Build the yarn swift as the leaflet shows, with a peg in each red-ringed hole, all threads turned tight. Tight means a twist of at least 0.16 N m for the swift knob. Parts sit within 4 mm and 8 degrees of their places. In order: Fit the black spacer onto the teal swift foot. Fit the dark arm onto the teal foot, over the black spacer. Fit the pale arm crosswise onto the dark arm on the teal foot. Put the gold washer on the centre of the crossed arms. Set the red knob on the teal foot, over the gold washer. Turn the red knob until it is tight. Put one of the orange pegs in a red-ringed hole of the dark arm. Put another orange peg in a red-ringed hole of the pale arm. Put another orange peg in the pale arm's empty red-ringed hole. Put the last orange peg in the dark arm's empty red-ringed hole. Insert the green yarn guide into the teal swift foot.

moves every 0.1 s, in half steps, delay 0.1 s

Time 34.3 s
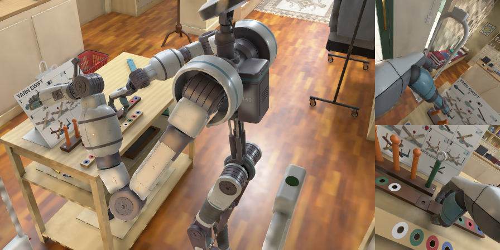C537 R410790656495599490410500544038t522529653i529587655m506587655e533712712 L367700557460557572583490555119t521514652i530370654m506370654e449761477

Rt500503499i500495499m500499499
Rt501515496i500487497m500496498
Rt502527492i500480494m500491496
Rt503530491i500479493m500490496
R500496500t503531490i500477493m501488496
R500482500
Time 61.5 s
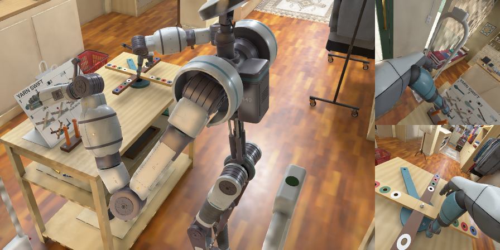C537 R438769740487599507546499589084t522487652i522629653m508554595e546702718 L367700557460557572583490555119t521514652i530370654m506370654e449761477

hold
hold
hold
hold
hold
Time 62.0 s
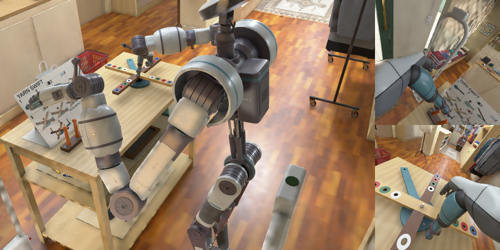C537 R438769740487599507546499589085t522486652i522629653m508554593e546702718 L367700557460557572583490555119t521514652i530370654m506370654e449761477

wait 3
R477498498502496503500t500503501i500491502
R449494494505494508500t500506501i500487502
R420488489509490514500t500509501i500486501
R403484488511490517500t500510501i500489500e446502487
R394494486509488518500t500510500i500490500e439506482
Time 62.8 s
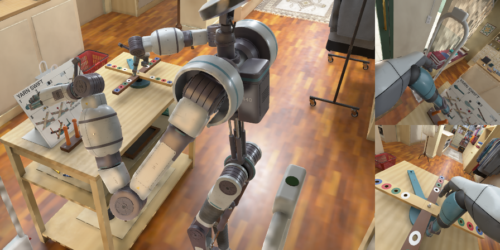C537 R429767739482598510542499591072t522493653i522616655m508554593e541703717 L367700557460557572583490555119t521514652i530370654m506370654e449761477

R392506486509488518500t500510500i500490498e436512477
R395524484507488519500t499511500i500489492e434522471
R394530482507490519500t499510499i501490486e435524468
R397534483507488519500t500510494i503491483
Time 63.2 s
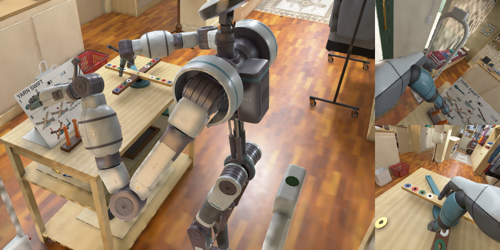C537 R407768736470594513535498594052t522506653i522601652m508554593e528706712 L367700557460557572583490555119t521514652i530370654m506370654e449761477

R397538483508488521500t502510487i502497492
R399538486508486521500t502510483i501497495
R402542487507488522500t501505489e443526458
R413550494506490517500t501505492e447524458
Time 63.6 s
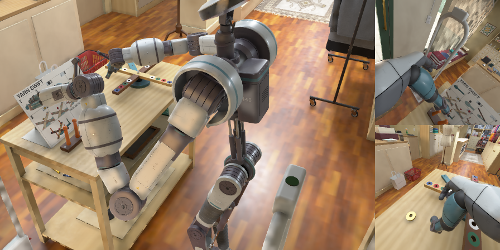C537 R385775733457589514527498596033t523520641i524593637m508554593e515711705 L367700557460557572583490555119t521514652i530370654m506370654e449761477

R428550498505492516500t500503500i500498499m500500499e450524458
R450544503t500500499i500500499
R468532506t500499501i500499499
R487518506t501501497i500501500
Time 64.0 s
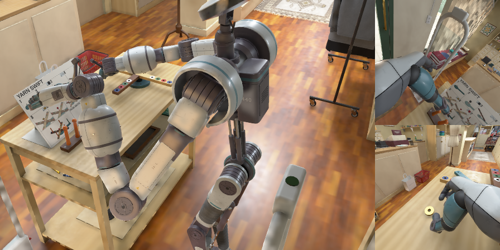C537 R369785733448584514522497598028t524524636i525591635m508554593e503716695 L366700557460557572583490555119t521514652i530370654m506370654e449761477

R497510502
Rt500501498
hold
R498502501
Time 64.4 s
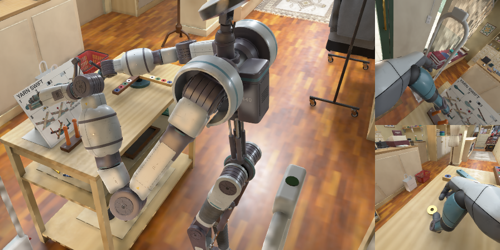C537 R368787733447584514522497597027t524525633i525591635m508554593e502717694 L367700557460557572583490555119t521514652i530370654m506370654e449761477

R490514504
R478526507500498500500
R474536507
R473534510
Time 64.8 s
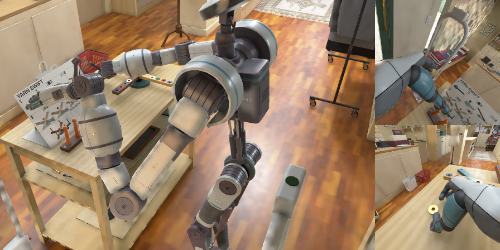C537 R366789734447584514521497598028t524525633i525592635m508554593e500718692 L367700557460557572583490555119t521514652i530370654m506370654e449761477

R480526506
R486518504
R494508502
R498504501
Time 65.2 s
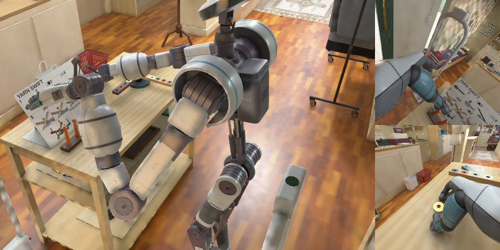C537 R361795735447584514521497598028t524525633i525592635m508554593e493719685 L367700557460557572583490555119t521514652i530370654m506370654e449761477

hold
hold
Rt499502500i500499500
Rt499505500i500495500
hold
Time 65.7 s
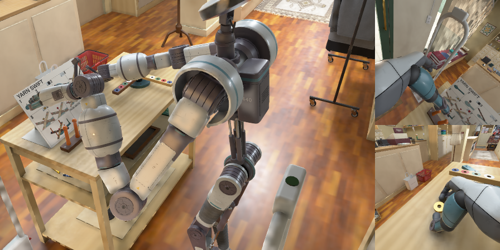C537 R361795735447584514521498598027t525525633i525591635m508554593e493719685 L367700557460557572583490555119t521514652i530370654m506370654e449761477

Rt500504500i501495500
Rt499503500i500495500
Ri500495500
Rt499502500i500495500
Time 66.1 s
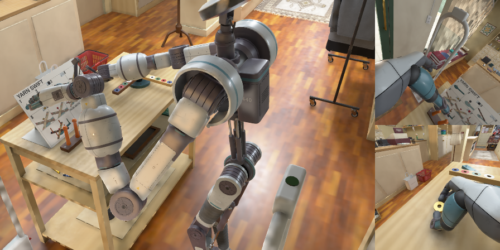C537 R361795735447584514521498598020t525530633i525585635m508554593e493720685 L367700557460557572583489555119t521514652i530370654m506370654e449761477

Rt499503500i500501500
Rt500502500i501497499
Rt500509497i502490496m500500497
Rt501515495i503483493m500499496
Rt501516494i503483492m500500496
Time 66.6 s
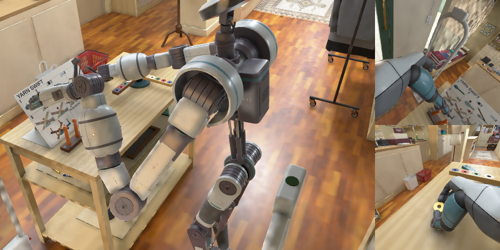C537 R361795735447584514521497598016t525532633i526582635m508554592e493720685 L367700557460557572583490555119t521514652i530370654m506370654e449761477

R500500500t501519493i503481491m501500496
R500492500m501500496
R501478502m500500496
R509460504501500502500t501516493i503484493m500500496e521480529
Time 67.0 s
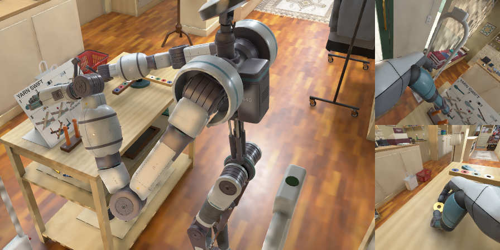C537 R361795735447584514521497598015t525532634i526582635m509554586e494719685 L367700557460557572583489555119t521514652i530370654m506370654e449761477

R525446506t500512495i502488495m500500496
R554438511501498502500t500510496i502490496m500500496
R577436513500498504500t500511495i502488495m500500496
R594442518t500513494i502486494m500501498e610478580
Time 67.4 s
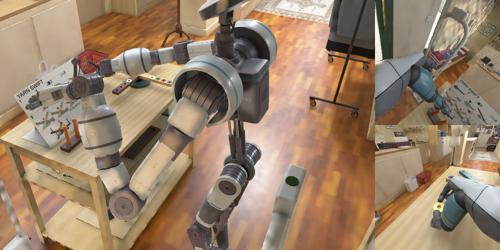C537 R368783736446583515521496598014t525533634i526581635m509554580e507715698 L366700557460557572583489555119t521514652i530370654m506370654e449761477

R600452519497498502500t501515494i502486494m500502499e610476572
R604464519t502516493i503485493e611476562
R608470517499498498500t502518492i503484492e609478552
R610472516e607476546
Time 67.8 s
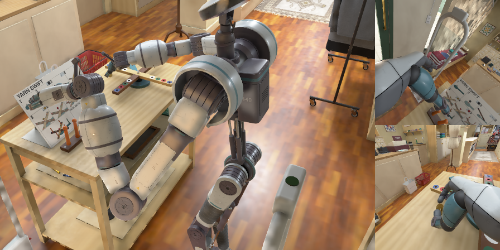C537 R388774740445582514520497598013t525534633i526579635m509556579e529711711 L367700557460557572583489555119t521514652i530370654m506370654e449761477

R611476517498500497500t501520491i503481491e606474540
R612478519e605472535
R609478519498500497500e604470529
R602486516e597470522
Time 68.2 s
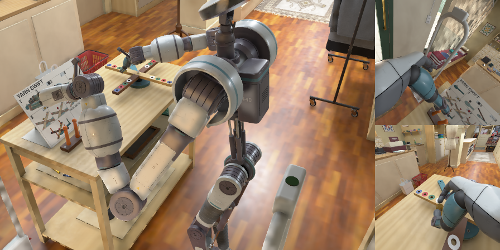C537 R408769743445583514520497598013t525534634i526579635m509556579e545707717 L367700557460557572583489555119t521514652i530370654m506370654e449761477

R588496513e581476515
R558510509
R528526503498500497500
R506520501
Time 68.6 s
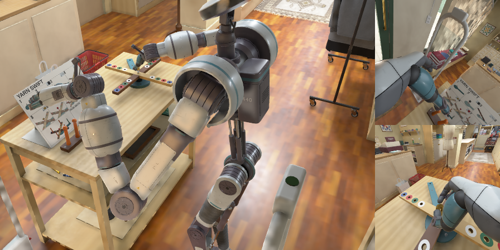C537 R426768746446583514520497598013t524534634i526579635m509556579e561702720 L367700557460557572583490555119t521514652i530370654m506370654e449761477

hold
hold
hold
hold
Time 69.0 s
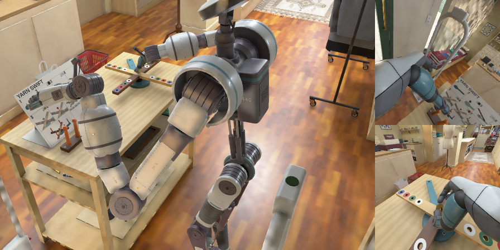C537 R426771746447584513520498598013t524534634i526579635m509556579e562703720 L366700557460557572583489555119t521514652i530370654m506370654e449761477

hold
R498502501496500498500
R498500504493500497500
R498500504492500495500
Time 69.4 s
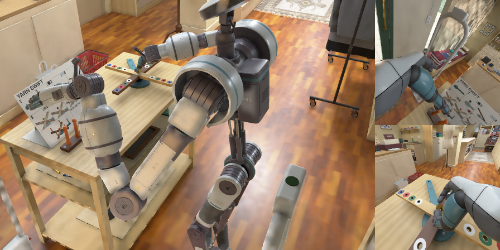C537 R426771746447584512520498598013t524534634i526579635m509556579e561703720 L367700557460557572583490555119t521514652i530370654m506370654e449761477

R498500504492500495500
R497500502491500494500
R498500504491500494500
R498502504492500495500t501510497i501491498
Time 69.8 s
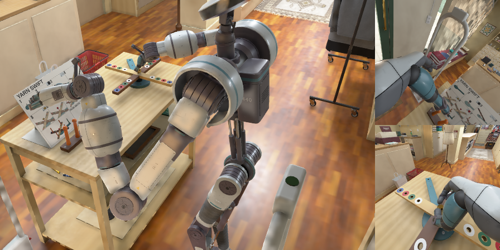C537 R426771746450586507520503598000t525546629i528567630m509556579e560702720 L367700557460557572583490555119t521514652i530370654m506370654e449761477

R498502504492500495500t501508498i501493499
R498500504492500495500t499492505i499505506m500498514
Rt499495504i499502505
Rt499499503i499500504
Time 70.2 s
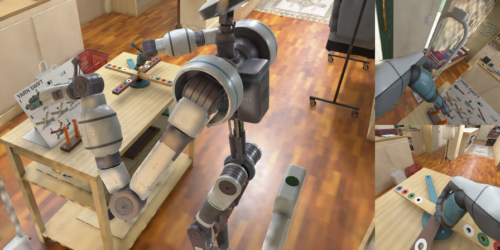C537 R425771747454589502520508598000t525546631i528566633m509554586e558701720 L367700557460557572583490555119t521514652i530370654m506370654e449761477

R500500500t500504501
Rt500506500
Rt500505500
Rt500502499i500497498
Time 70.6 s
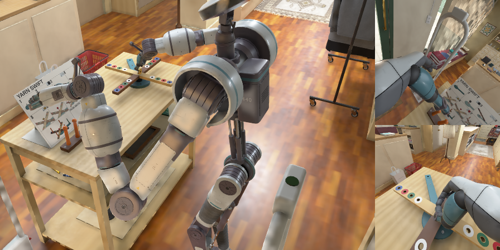C537 R425771747454589502520508598000t524548633i528565636m509554592e558701720 L367700557460557572583490555119t521514652i530370654m506370654e449761477

Rm500499496
R502488499502500503500
R503470498505502508500i500498499m500500496
R508462497507504515500m500500497
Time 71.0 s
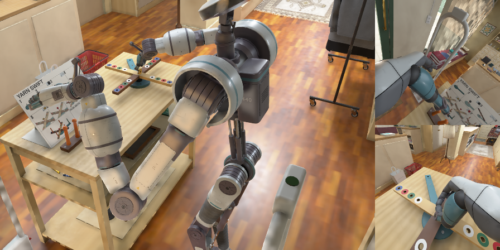C537 R425770747452588503520508598000t524548633i528565635m509553589e560701720 L366700557460557572583489555119t521514652i530370654m506370654e449761477

R515466493508504516500m500501497
R522478491509502518500
R529488489511502517500
R536498486512504519500
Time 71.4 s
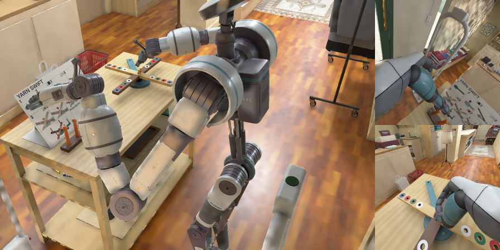C537 R428764746444582509522505597000t524548633i528565635m509554586e565700721 L367700557460557572583489555119t521514652i530370654m506370654e449761477

R541504483510504520500
R543506482510504520500e548496498
R541508483510504520500
R539508483509502518500
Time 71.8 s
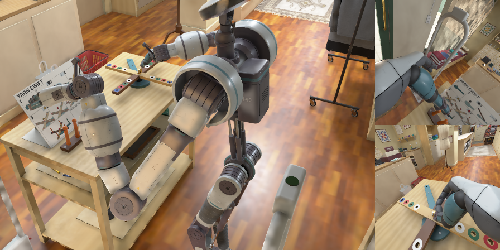C537 R436763743433572517525500597000t524548633i528565635m509555586e577700720 L367700557460557572583490555119t521514652i530370654m506370654e449761477

R535508485508502516500
R524504489506502510500
R511502495503502505500
hold
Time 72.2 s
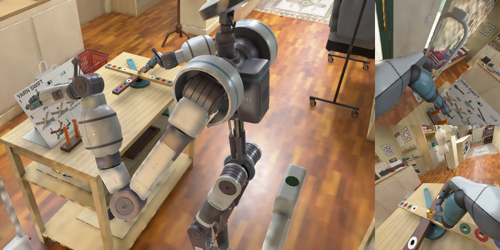C537 R442764740427565522526497596000t524548633i528565635m509555586e582700719 L367700557460557572583489555119t521514652i530370654m506370654e449761477

hold
hold
hold
Rt500501500i500500501
Rt500495506i498509509
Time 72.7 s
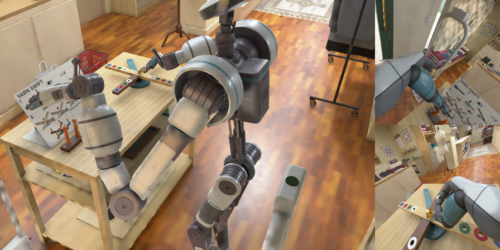C537 R442764740427564522527497596000t524548633i528565635m509555586e582701719 L367700557460557572583490555119t521514652i530370654m506370654e449761477

Rt499476518i495531520m500500502
Rt499456520i495547518m500500503
Rt499448512i497551506m500500507
Rt498463502i499530498
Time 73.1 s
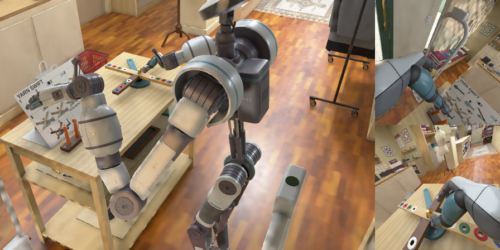C537 R442764740427564522527497596044t523515654i522605657m509554588e582701719 L367700557460557572583490555119t521514652i530370654m506370654e449761477

Ri500514497
Rt499493498i500506498
hold
hold
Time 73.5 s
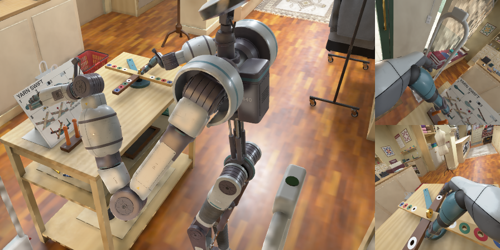C537 R442764740427564522527497596084t521487652i522629653m509554593e582701719 L367700557460557572583490555119t521514652i530370654m506370654e449761477

hold
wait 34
R489508502500502500500t500501500i499491502
R479516504500504500500t500504501i499488502
R474522504500506500500t500508501i500486501
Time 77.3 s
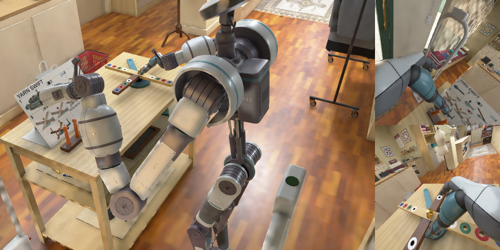C537 R441765741427564523527497596082t521487652i521625654m509554593e582701719 L367700557460557572583490555119t521514652i530370654m506370654e449761477

R474522504500508500500t500510501i500489500
R474520504500508500500t500511500i500490500
R474520504498506501500t500510500i500490500e466516498
R478518507t500510500i500489500
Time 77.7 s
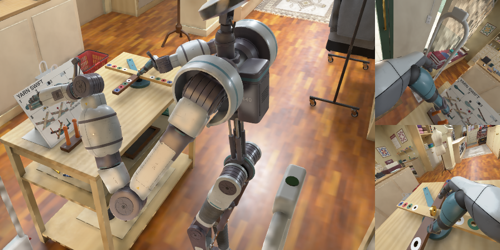C537 R436770742428564526532498595061t522500653i521609654m509554593e575706718 L367700557460557572583490555119t521514652i530370654m506370654e449761477

R482516505500502500500t500510500i500489500
R484512505t500511500i500490500
R487510506t500511500i500495500
R492508503t500511500i500496500
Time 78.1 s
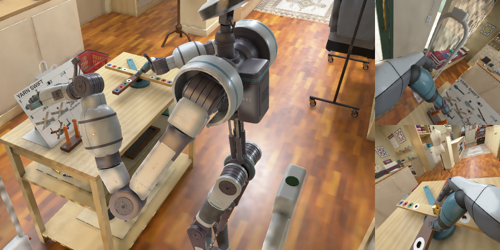C537 R432773743428564527533498594040t522514653i521595654m509554593e569709718 L367700557460557572583490555119t521514652i530370654m506370654e449761477

Rt500502500i500496500
R500500500t501510499i502485498m500500497
Rt500501500i500500501m499500500
Rt500503500i500502500
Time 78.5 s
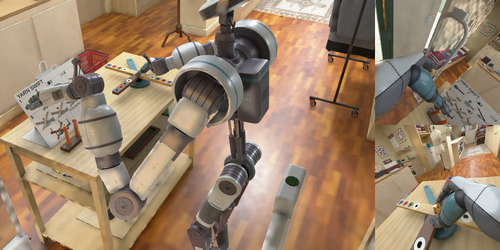C537 R431773743428564527533498594027t522523653i523586654m509554591e569709718 L367700557460557572583490555119t521514652i530370654m506370654e449761477

Rt500503501i500502501m500500502
Rt500504500i501495500
Rt500505500i500495500
Rt499506500i500495500
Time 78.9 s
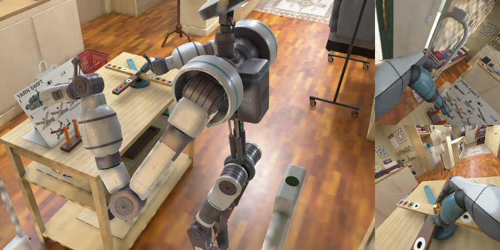C537 R431773743428564527533498594025t522525653i523587655m509554593e569709718 L367700557460557572583490555119t521514652i530370654m506370654e449761477

Ri500495500
Rt500504500i501495500
Rt500505500i500495500
Rt501507499i501494499m500500498
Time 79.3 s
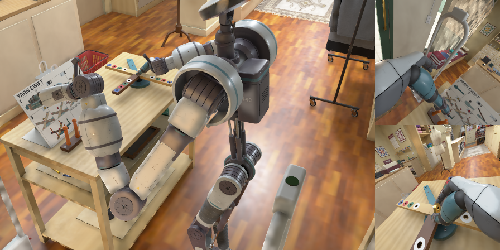C537 R431773743428564527533498594018t521530654i523583655m509554593e569709718 L367700557460557572583490555119t521514652i530370654m506370654e449761477

Rt501511497i501490497m500499496
R500498500t501512497i502488497
R500490500t501513497i502487497m500500496
R500478500m500500496
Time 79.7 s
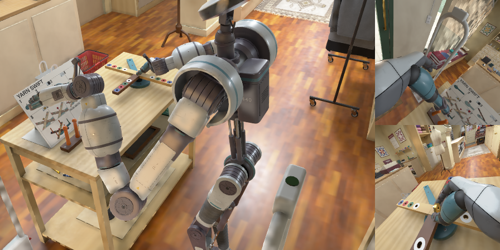C537 R431773743428564527533498594015t521532653i523582655m509554589e569709718 L367700557460557572583490555119t521514652i530370654m506370654e449761477

R500472500m500500496
R500472500499500498500m500500496
R498476501496496490500
R497478502494492480500m500500496
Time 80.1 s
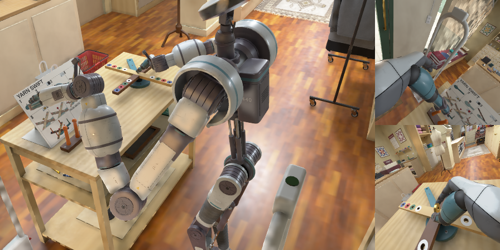C537 R431768743429565526533498594016t521532653i523581655m509554584e570708718 L367700557460557572583490555119t521514652i530370654m506370654e449761477

R495482503491490470500e488468510
R492488505490488466500m500500497e480468510
R490490506489486464500m500501498
R492494505491486463500
